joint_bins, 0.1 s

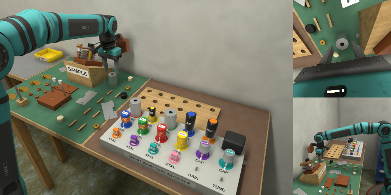R joints -25 11 94 0 75 8, 700 296 91, 0 0 -100, -29 96 0, 57. Camera 187 -498 598, 55 58 -59, 72 -69 -1

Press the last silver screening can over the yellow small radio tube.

128 128 128 128 128 128 133
